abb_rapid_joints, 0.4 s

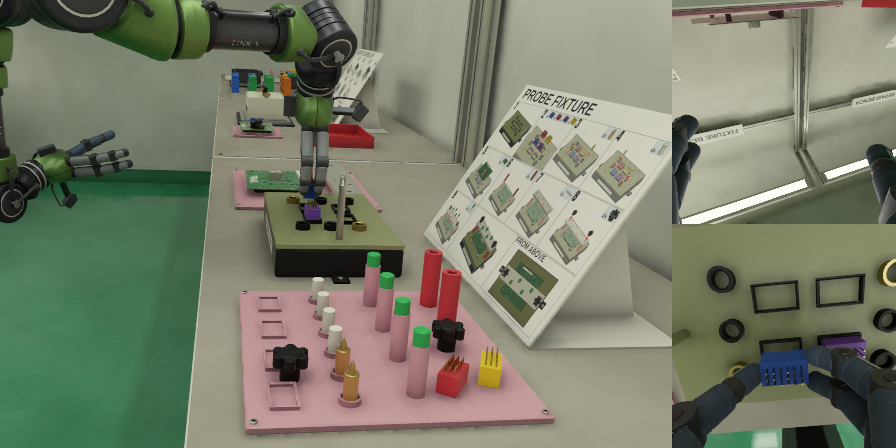R joints -28 13 77 36 -73 112, 491 66 91, -1 -1 -100, 0 -100 1, 32, tips 0 -25 145, 12 25 146, -12 24 146. L joints -8 -19 21 -113 -108 94, 148 366 79, 91 27 30, -33 94 13, 126, tips 0 75 145, 12 -74 147, -12 -74 147. Torso joints 816. Base. Camera 355 -961 325, 17 94 -28, 99 -16 6
T_ROB_R: MoveAbsJ [-27.8,13.2,76.7,36.3,-72.7,112.2], vmax, fine, tool0;
T_ROB_R: g_MoveTo 32.0;
T_ROB_R: Set_thumb [0.0,-24.5,145.3];
T_ROB_R: Set_index [11.5,24.7,146.3];
T_ROB_R: Set_middle [-11.5,24.4,146.4];
T_ROB_L: MoveAbsJ [-8.4,-19.4,21.5,-113.3,-108.0,93.7], vmax, fine, tool0;
T_ROB_L: g_MoveTo 126.1;
T_ROB_L: Set_thumb [0.0,75.1,145.5];
T_ROB_L: Set_index [11.5,-74.0,146.6];
T_ROB_L: Set_middle [-11.5,-74.0,146.6];
Set_torso [816.3];
Set_base [0.0,0.0,0.0];

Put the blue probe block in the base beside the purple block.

T_ROB_R: MoveAbsJ [-28.1,13.2,76.0,36.8,-71.6,111.6], vmax, fine, tool0;
T_ROB_R: g_MoveTo 17.5;
T_ROB_R: Set_thumb [0.0,-18.9,143.9];
T_ROB_R: Set_index [11.5,20.3,145.2];
T_ROB_R: Set_middle [-11.5,18.8,144.8];
T_ROB_L: MoveAbsJ [-8.5,-19.4,21.4,-113.3,-108.0,93.8], vmax, fine, tool0;
T_ROB_L: Set_thumb [0.0,75.2,145.4];
T_ROB_L: Set_index [11.5,-74.1,146.5];
T_ROB_L: Set_middle [-11.5,-74.1,146.5];
